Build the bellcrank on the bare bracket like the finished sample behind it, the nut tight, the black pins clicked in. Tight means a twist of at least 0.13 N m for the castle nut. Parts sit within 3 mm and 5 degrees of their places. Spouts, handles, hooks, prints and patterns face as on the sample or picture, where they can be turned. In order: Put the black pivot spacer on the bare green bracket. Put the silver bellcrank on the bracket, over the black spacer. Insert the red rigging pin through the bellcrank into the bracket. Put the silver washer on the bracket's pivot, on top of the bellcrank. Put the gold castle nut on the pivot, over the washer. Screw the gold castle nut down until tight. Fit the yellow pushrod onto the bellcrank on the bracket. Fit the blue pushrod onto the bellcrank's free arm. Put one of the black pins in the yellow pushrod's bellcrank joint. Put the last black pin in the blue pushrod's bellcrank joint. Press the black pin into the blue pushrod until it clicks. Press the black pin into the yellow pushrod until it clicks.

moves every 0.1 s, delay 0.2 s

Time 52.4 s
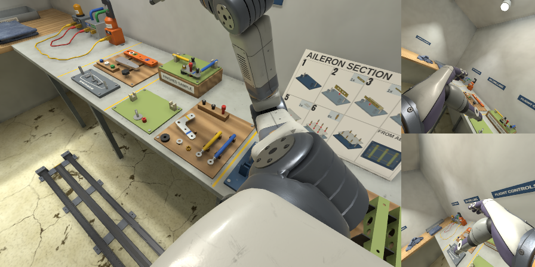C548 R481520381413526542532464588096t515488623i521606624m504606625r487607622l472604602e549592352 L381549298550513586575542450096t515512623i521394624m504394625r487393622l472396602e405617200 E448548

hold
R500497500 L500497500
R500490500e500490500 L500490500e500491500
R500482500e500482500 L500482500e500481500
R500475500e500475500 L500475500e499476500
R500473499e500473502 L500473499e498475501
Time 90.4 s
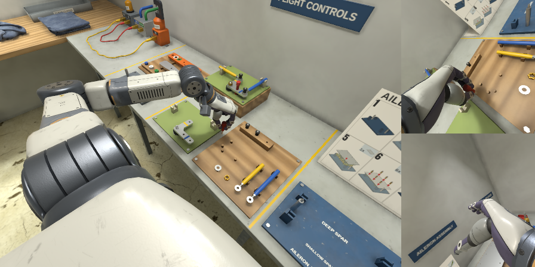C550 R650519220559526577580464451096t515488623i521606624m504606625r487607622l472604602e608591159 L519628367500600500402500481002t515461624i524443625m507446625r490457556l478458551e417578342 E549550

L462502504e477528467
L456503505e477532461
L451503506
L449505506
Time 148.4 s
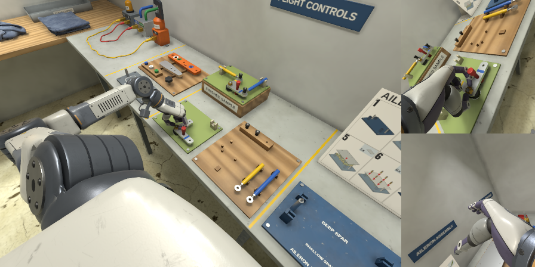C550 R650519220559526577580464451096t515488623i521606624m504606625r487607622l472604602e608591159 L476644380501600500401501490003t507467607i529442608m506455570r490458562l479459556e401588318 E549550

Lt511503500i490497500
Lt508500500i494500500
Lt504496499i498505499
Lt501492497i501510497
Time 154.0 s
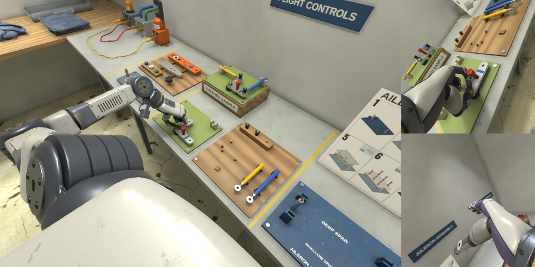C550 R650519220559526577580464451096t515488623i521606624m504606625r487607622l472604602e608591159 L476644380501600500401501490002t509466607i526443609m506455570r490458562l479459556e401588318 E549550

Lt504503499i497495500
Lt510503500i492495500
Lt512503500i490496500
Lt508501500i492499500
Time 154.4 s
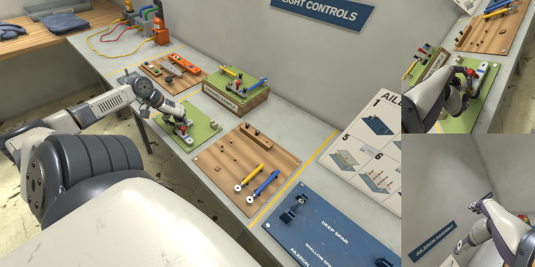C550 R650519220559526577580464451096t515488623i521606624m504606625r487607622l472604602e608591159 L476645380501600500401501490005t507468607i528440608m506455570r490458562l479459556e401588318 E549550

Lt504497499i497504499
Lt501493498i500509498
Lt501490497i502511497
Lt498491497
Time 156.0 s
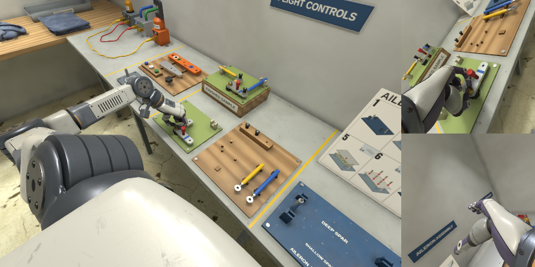C550 R650519220559526577580464451096t515488623i521606624m504606625r487607622l472604602e608591159 L476644380501600500401501490001t508465607i526443609m506455570r490458562l479459556e401588318 E549550

Lt508503499i494495499
Lt512503499i490496499
Lt510502500i491498500
Lt506499500i495502500
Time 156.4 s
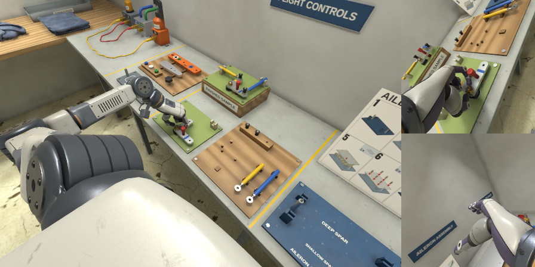C550 R650519220559526577580464451096t515488623i521606624m504606625r487607622l472604602e608591159 L476645380501600500401501490006t507468607i528439609m506455570r490458562l479459556e401588318 E549550

Lt502494499i499507499
Lt501491497i502511497
Lt499491497i502510497
Lt498491497
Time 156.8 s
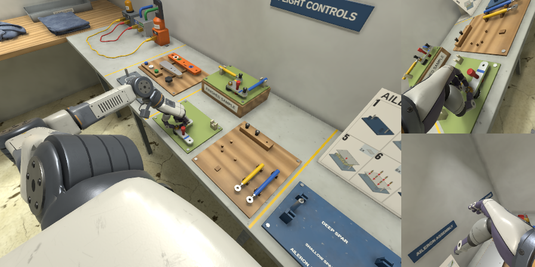C550 R650519220559526577580464451096t515488623i521606624m504606625r487607622l472604602e608591159 L476645380501600500401501490008t519470607i518437608m506455570r490458562l479459556e401588318 E549550

hold
Lt498490496i502509496
L500502500t497490495
Li502510495
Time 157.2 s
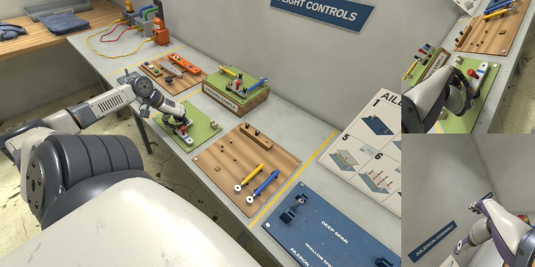C550 R650519220559526577580464451096t515488623i521606624m504606625r487607622l472604602e608591159 L476644380501600500401501490006t517469608i519440609m506455570r490458562l479459556e401588318 E549550

Lt498489496i502510495
hold
Lt500489497i500509496
Lt498498500i502501500
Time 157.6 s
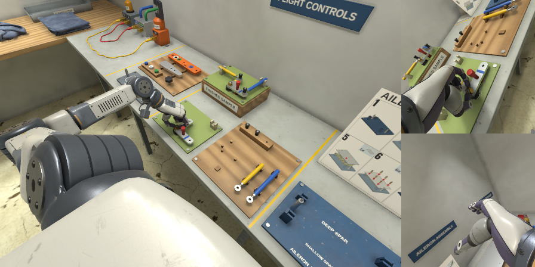C550 R650519220559526577580464451096t515488623i521606624m504606625r487607622l472604602e608591159 L476644380501600500401501490004t512467607i523441609m506455570r490458562l479459556e401588318 E549550

Lt496501500i503499500
Li504497500
Lt499502499i501496500
Lt505503500i496495500
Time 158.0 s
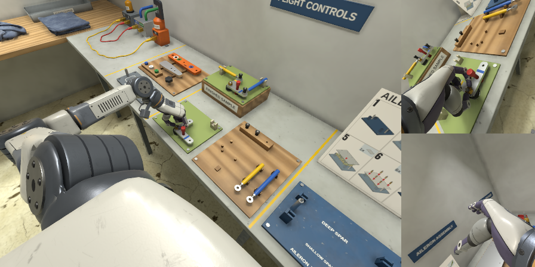C550 R650519220559526577580464451096t515488623i521606624m504606625r487607622l472604602e608591159 L476644380501600500401501490002t508466607i527443608m506455570r490458562l479459556e401588318 E549550

Lt510504500i491495500
Lt512503500i490496500
Lt508500499i493500499
Lt504496499i498506499
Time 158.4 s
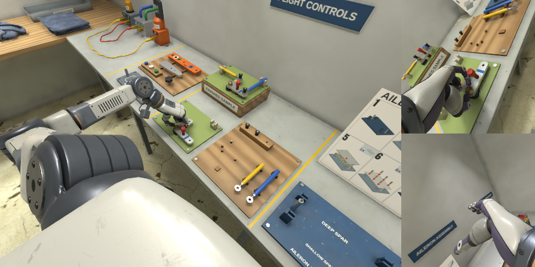C550 R650519220559526577580464451096t515488623i521606624m504606625r487607622l472604602e608591159 L476645380501600500401501490007t509468607i526438608m506455570r490458562l479459556e401588318 E549550

Lt501492498i501510498
Lt500491497i501510497
Lt498491497i501509497
Li502509496
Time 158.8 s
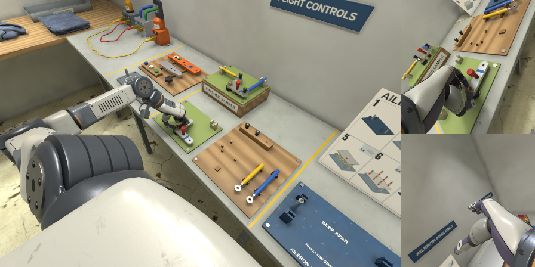C550 R650519220559526577580464451096t515488623i521606624m504606625r487607622l472604602e608591159 L476645380501600500401501490007t519469607i518439608m506455570r490458562l479459556e401588318 E549550

Lt497491497
Lt497490496i503509495
Lt497489496i503510496
Lt497489496i503510496
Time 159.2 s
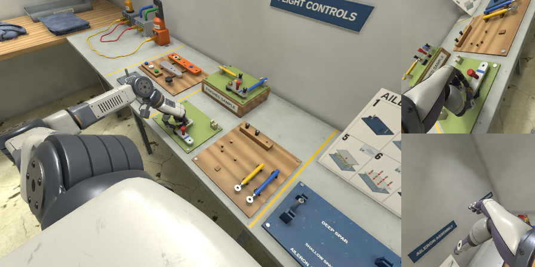C550 R650519220559526577580464451096t515488623i521606624m504606625r487607622l472604602e608591159 L476644380501600500401501490006t517469608i519440609m506455570r490458562l479459556e401588318 E549550

Lt498489496i502510496
Lt500489496i500510495
Li499509496
Lt497500500i502499500
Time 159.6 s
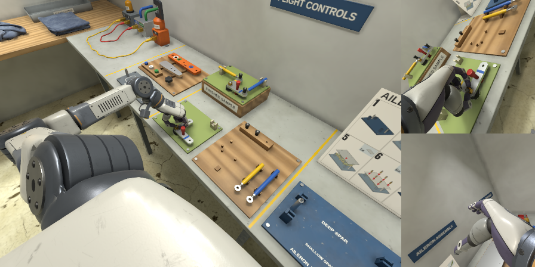C550 R650519220559526577580464451096t515488623i521606624m504606625r487607622l472604602e608591159 L476644380501600500401501490003t511467607i524442609m506455570r490458562l479459556e401588318 E549550

Lt496502500i503497500
Lt498503500i502496500
Lt503503500i498495500
Lt509503500i493495500
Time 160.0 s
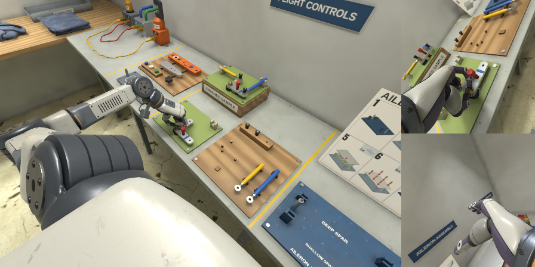C550 R650519220559526577580464451096t515488623i521606624m504606625r487607622l472604602e608591159 L476645380501600500401501490002t507466607i528443608m506455570r490458562l479459556e401588318 E549550

Lt511503500i489496500
Lt509501499
Lt505498499i496503499
Lt502493498i500508498
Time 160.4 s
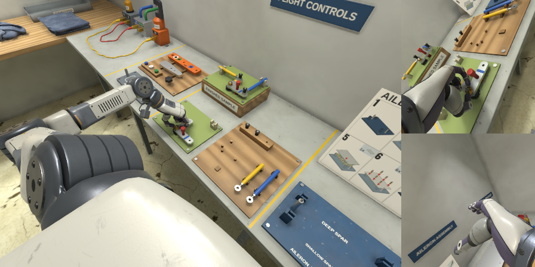C550 R650519220559526577580464451096t515488623i521606624m504606625r487607622l472604602e608591159 L476645380501600500401501490008t512469607i524437609m506455570r490458562l479459556e401588318 E549550

Lt501491498i502511497
Lt499491497
Lt498491497
Li502509496
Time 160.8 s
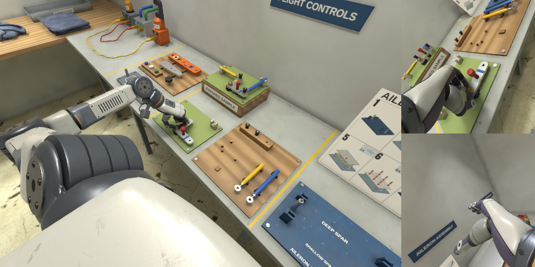C550 R650519220559526577580464451096t515488623i521606624m504606625r487607622l472604602e608591159 L476645380501600500401501490007t518469607i518439608m506455570r490458562l479459556e401588318 E549550

Lt497490496
Li503510495
Lt498489496
Lt498489496i502510496
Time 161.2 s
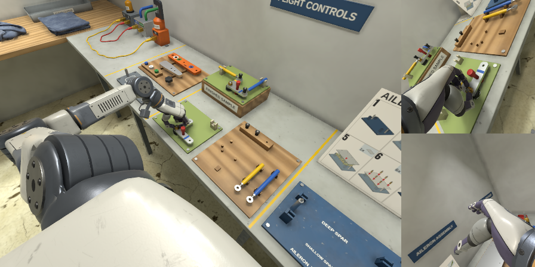C550 R650519220559526577580464451096t515488623i521606624m504606625r487607622l472604602e608591159 L476644380501600500401501490006t516469608i519440609m506455570r490458562l479459556e401588318 E549550

Lt499489496
Li500509496
Lt498499499i503501499
Lt496501499i504498499
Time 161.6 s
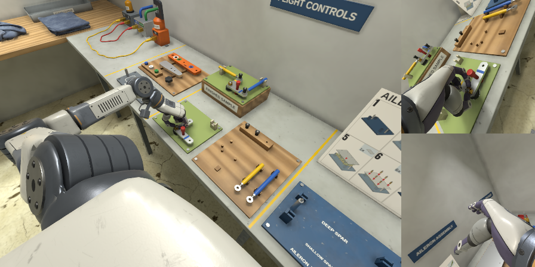C550 R650519220559526577580464451096t515488623i521606624m504606625r487607622l472604602e608591159 L476644380501600500401501490003t510466607i524443609m506455570r490458562l479459556e401588318 E549550

Lt497502500i503496500
Lt501503500i500495500
Lt507503500i495495500
L500500500t511503500i490496500
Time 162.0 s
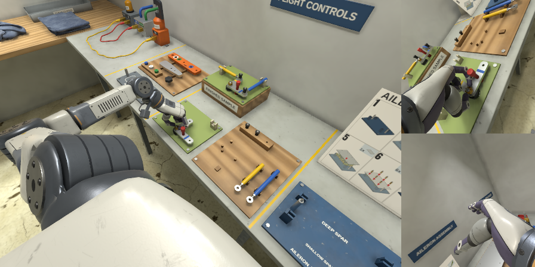C550 R650519220559526577580464451096t515488623i521606624m504606625r487607622l472604602e608591159 L476645380501600500401501490003t506466607i529442608m506455570r490458562l479459556e401588318 E549550

Lt510502500i490497500
Lt507499500i494501500
Lt503495499i499506499
Lt501491497i501510497
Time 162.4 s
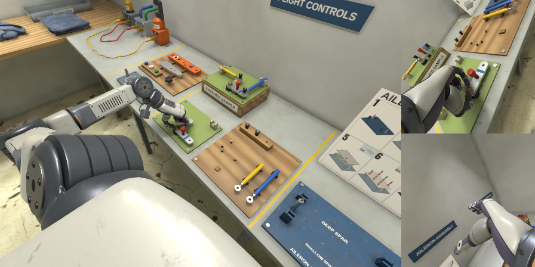C550 R650519220559526577580464451096t515488623i521606624m504606625r487607622l472604602e608591159 L476645380501600500401501490009t514470607i522437608m506455570r490458562l479459556e401588318 E549550

Lt499491497i502510497
Lt498491497i501509497
hold
Lt498490496i502509496
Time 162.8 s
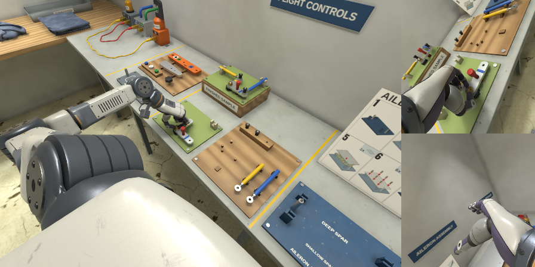C550 R650519220559526577580464451096t515488623i521606624m504606625r487607622l472604602e608591159 L476645380501600500401501490007t519469607i518439608m506455570r490458562l479459556e401588318 E549550

Lt497490496i503509496
Lt497489496i504510496
Lt498489496
Lt499489496
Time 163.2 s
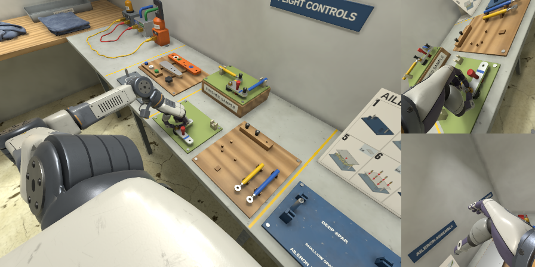C550 R650519220559526577580464451096t515488623i521606624m504606625r487607622l472604602e608591159 L476644380501600500401501490006t516469608i519440609m506455570r490458562l479459556e401588318 E549550

Lt500489496i500509496
Lt497498499i503502499
Lt496500499i504499499
Lt496502499i503497500
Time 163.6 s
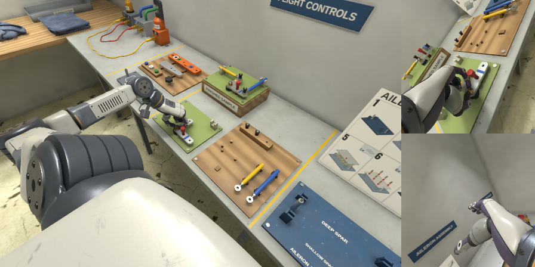C550 R650519220559526577580464451096t515488623i521606624m504606625r487607622l472604602e608591159 L476644380501600500401501490002t510466608i525443609m506455570r490458562l479459556e401588318 E549550

Lt499502499i501496500
Lt504503500i496495500
Lt510503500i492495500
Lt512503500i490496500
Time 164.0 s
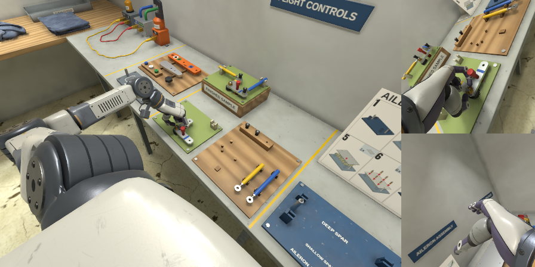C550 R650519220559526577580464451096t515488623i521606624m504606625r487607622l472604602e608591159 L476645380501600500401501490003t506467607i529442608m506455570r490458562l479459556e401588318 E549550

Lt509501500i493499500
Lt504497499i497504499
Lt501493498i500509498
Lt500490497i501511497
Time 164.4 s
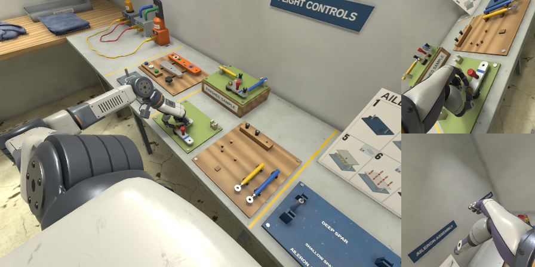C550 R650519220559526577580464451096t515488623i521606624m504606625r487607622l472604602e608591159 L476645380501600500401501490010t517470606i520436608m506455570r490458562l479459556e401588318 E549550

Lt498491497
Lt498491497i502509497
hold
Lt497490496i503509496
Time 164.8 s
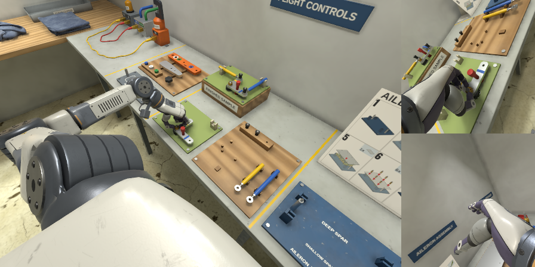C550 R650519220559526577580464451096t515488623i521606624m504606625r487607622l472604602e608591159 L476645380501600500401501490007t518469607i518440608m506455570r490458562l479459556e401588318 E549550

Li503509496
Lt497489496i503510496
Lt498488496
Li500509496
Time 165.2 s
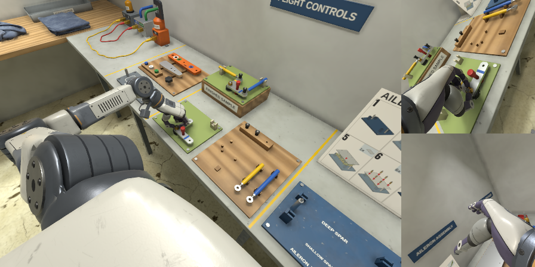C550 R650519220559526577580464451096t515488623i521606624m504606625r487607622l472604602e608591159 L476644380501600500401501490006t514468608i521440609m506455570r490458562l479459556e401588318 E549550

Li499509496
Lt497499499i503501499
Lt496502499i504498499
Li503496499
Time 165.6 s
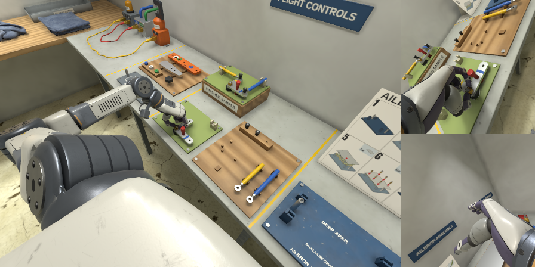C550 R650519220559526577580464451096t515488623i521606624m504606625r487607622l472604602e608591159 L476644380501600500401501490002t510466608i525443609m506455570r490458562l479459556e401589318 E549550

Lt501503500i499495500
Lt507503500i493495500
Lt512503500i490496500
Lt510502500i491498500
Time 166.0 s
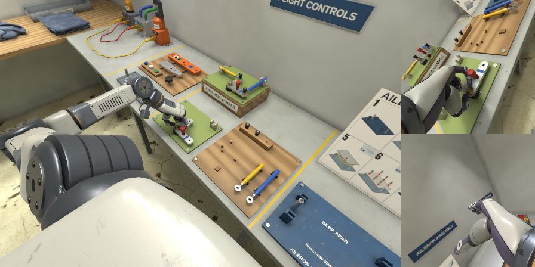C550 R650519220559526577580464451096t515488623i521606624m504606625r487607622l472604602e608591159 L476645380501600500401501490005t506468607i529440608m506455570r490458562l479459556e401588318 E549550

Lt506499499i495502499
Lt502494499i499507499
Lt501491498i502511498
Lt499491498i502509498
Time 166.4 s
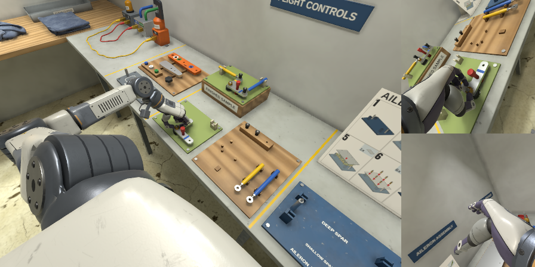C550 R650519220559526577580464451096t515488623i521606624m504606625r487607622l472604602e608591159 L476645380501600500401501490009t518470607i518437608m506455570r490458562l479459556e401588318 E549550

Li501509497
Lt498491496i502509496
L500502500t497490496
Li503509495
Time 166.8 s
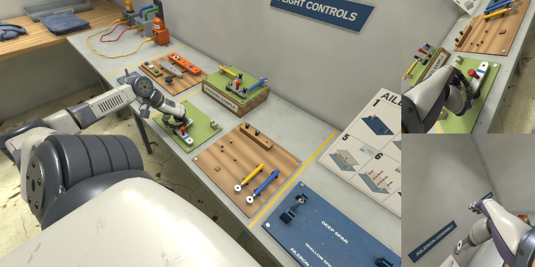C550 R650519220559526577580464451096t515488623i521606624m504606625r487607622l472604602e608591159 L476644380501600500401501490006t518469608i519440609m506455570r490458562l479459556e401588318 E549550

Lt497489496i502509495
Lt498489496i502510496
Lt499488496
hold
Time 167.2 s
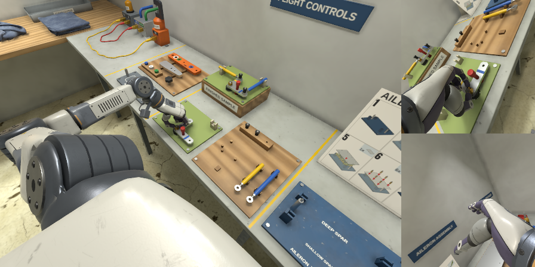C550 R650519220559526577580464451096t515488623i521606624m504606625r487607622l472604602e608591159 L476644380501600500401501490005t513468608i521441609m506455570r490458562l479459556e401588318 E549550

Lt498498499i503501499
Lt496501499i504499499
Li504498499
Lt499502500i501496500
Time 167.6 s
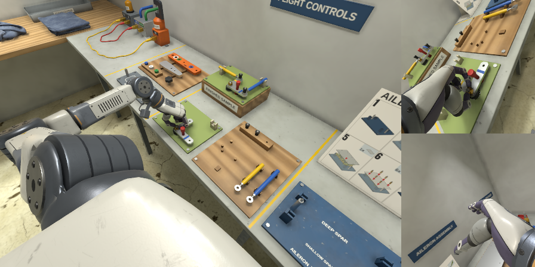C550 R650519220559526577580464451096t515488623i521606624m504606625r487607622l472604602e608591159 L476644380501600500401501490002t509466608i525443609m506455570r490458562l479459556e401588318 E549550

Lt505503500i496495500
Lt510504500i491495500
Lt512503500i490497500
Lt508500500i493500500
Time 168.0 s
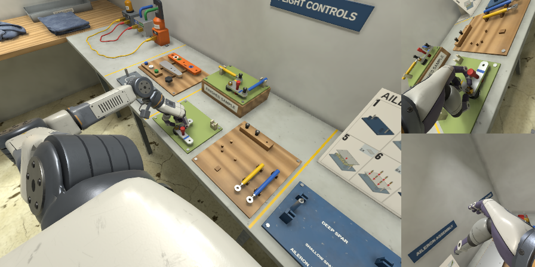C550 R650519220559526577580464451096t515488623i521606624m504606625r487607622l472604602e608591159 L476645380501600500401501490006t508468607i528439608m506455570r490458562l479459556e401589318 E549550

Lt504496499i498506499
Lt501492498i501510498
Lt500490497i502510497
Lt498492497
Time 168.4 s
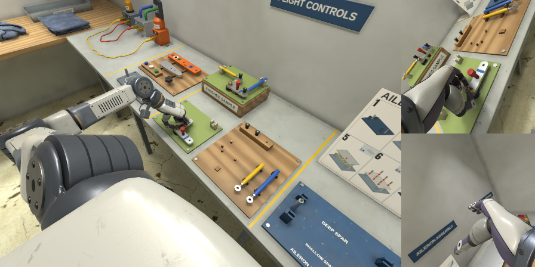C550 R650519220559526577580464451096t515488623i521606624m504606625r487607622l472604602e608591159 L476645380501600500401501490009t519470607i518437608m506455570r490458562l479459556e401588318 E549550

Lt497491497i501508496
Li502509496
Lt497491496
Lt497490496i503509496
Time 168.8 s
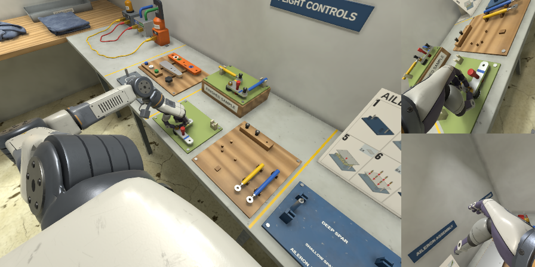C550 R650519220559526577580464451096t515488623i521606624m504606625r487607622l472604602e608591159 L476645380501600500401501490006t517468607i518440609m506455570r490458562l479459556e401588318 E549550

Li502510496
Lt498489497i502510496
hold
Lt500489496
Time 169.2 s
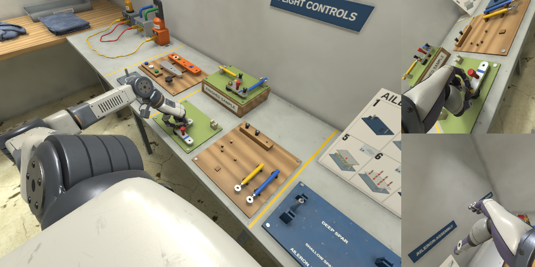C550 R650519220559526577580464451096t515488623i521606624m504606625r487607622l472604602e608591159 L476645380501600500401501490004t513467607i523441609m506455570r490458562l479459556e401588318 E549550

L500502500t496499499i503500499
Lt495501499i504497500
Lt497502499
Lt502503499i498495500
